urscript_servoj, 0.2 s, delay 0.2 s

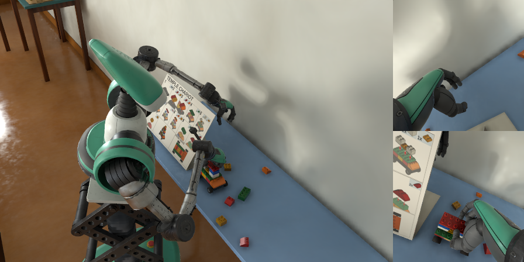R joints 39 14 -60 115 24 -83 50, 368 121 95, -18 20 -96, 89 44 -8, 16, tips 17 23 106, 18 65 108, 7 44 63, -10 43 56, -22 42 51. L joints 121 85 -125 126 48 -70 80, 458 358 152, 0 0 -100, -87 -49 0, 42, tips 15 -18 124, 24 -75 125, 6 -75 125, -10 -40 66, -21 -39 59. Torso joints 245. Base. Camera 190 -1113 1285, 7 78 -63, 100 -7 3
servoj([0.6836, 0.2368, -1.0523, 2.0104, 0.4111, -1.4537, 0.8775]) # right
rq_move(212) # right
set_thumb([0.017, 0.023, 0.106]) # right
set_index([0.018, 0.065, 0.108]) # right
set_middle([0.007, 0.044, 0.063]) # right
set_ring([-0.010, 0.043, 0.056]) # right
set_little([-0.022, 0.042, 0.051]) # right
servoj([2.1125, 1.4812, -2.1835, 2.2006, 0.8392, -1.2233, 1.4016]) # left
rq_move(144) # left
set_thumb([0.015, -0.018, 0.124]) # left
set_index([0.024, -0.075, 0.125]) # left
set_middle([0.006, -0.075, 0.125]) # left
set_ring([-0.010, -0.040, 0.066]) # left
set_little([-0.021, -0.039, 0.059]) # left
set_torso([0.245])
set_base([0.000, 0.000, 0.0000])

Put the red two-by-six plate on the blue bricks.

servoj([0.6856, 0.2345, -1.0513, 2.0108, 0.4101, -1.4583, 0.8787]) # right
rq_move(207) # right
set_thumb([0.017, 0.022, 0.106]) # right
set_index([0.018, 0.066, 0.108]) # right
set_ring([-0.011, 0.043, 0.056]) # right
set_little([-0.021, 0.042, 0.051]) # right
set_thumb([0.015, -0.019, 0.124]) # left
set_ring([-0.010, -0.041, 0.065]) # left
set_base([0.000, 0.000, 0.0001])
